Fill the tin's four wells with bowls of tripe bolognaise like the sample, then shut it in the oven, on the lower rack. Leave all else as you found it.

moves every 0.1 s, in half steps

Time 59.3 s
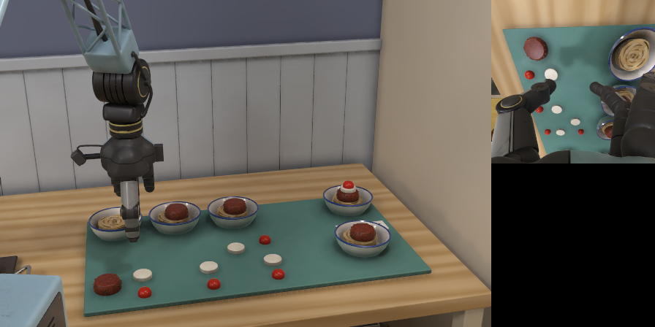C522 R445639529500600502489498599061t500457676i530618663m500541679r470623658e430475466

R445518377
R454522398
R464522421i500505496
R481514456
Ri500502498
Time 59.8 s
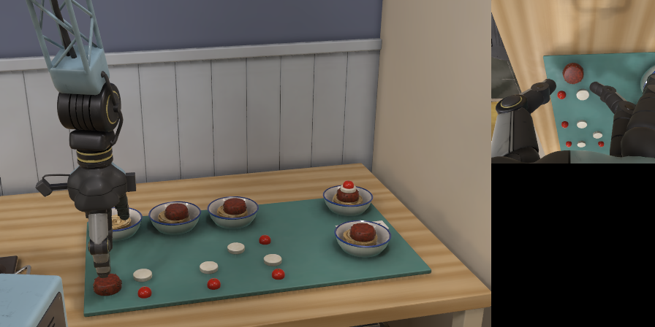C522 R436643509500600501489499599061t500457676i530624658m500541679r470625657e426469460

hold
hold
hold
R498530501
R496558502
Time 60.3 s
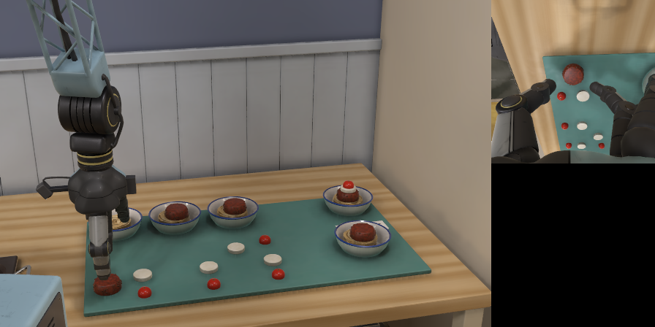C522 R436647509500600500489500599061t500457676i530625657m500541679r470625657e427470461

R496570502
R496552502
R499528498
hold
hold
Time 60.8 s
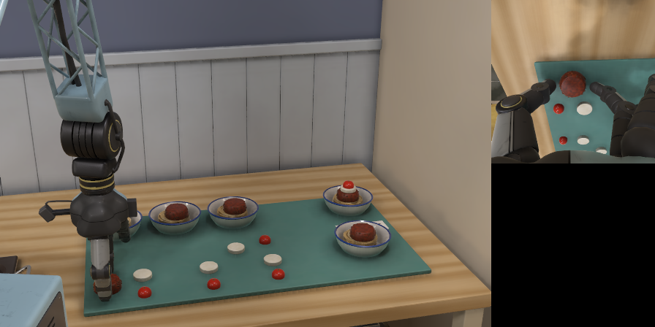C522 R436656509500600500489500599061t500457676i530625657m500541679r470625657e428478469

hold
Rt500504500m500496500
Rt500505500m500494500
Rt500505500
Rt500506500m500494500
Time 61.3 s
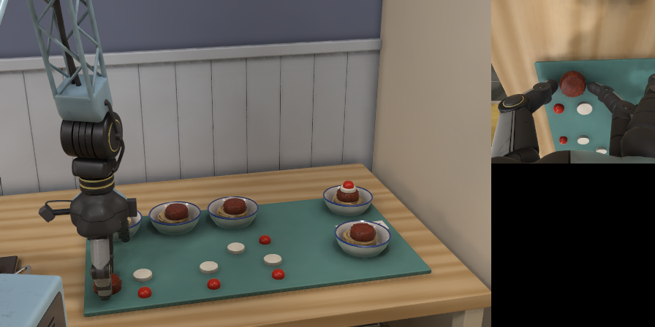C522 R436656509500600501489499599051t500461676i530625657m500536679r470625657e428478469

Rt500506500m500494500
Rt500506500m500494500
Rt500506500m500494500
Rt500501499m500498499
Rt500504499i500497502m500493498r500498501
